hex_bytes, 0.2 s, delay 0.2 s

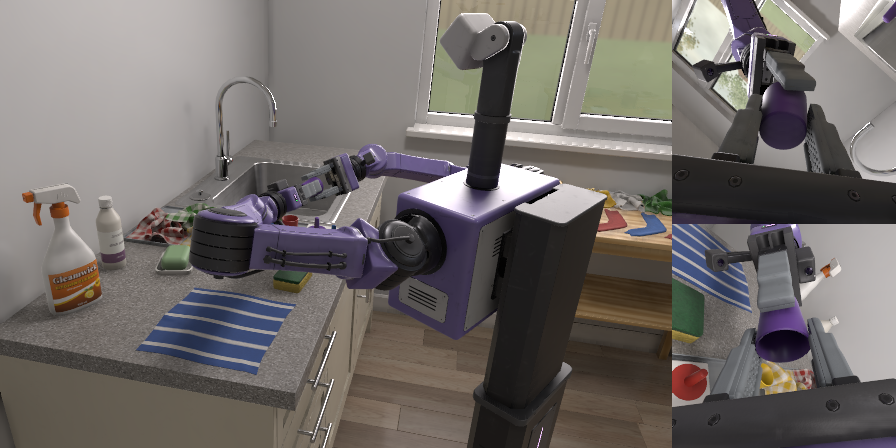R -40 458 1237, -74 14 -65, -39 -89 25, 44. L -49 455 1215, 54 0 84, -75 46 48, 41. Base. Camera 1555, 2 41 91, 100 -4 0

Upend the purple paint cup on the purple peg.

7E97FB7A48008008005B880080080080080080095C800800800
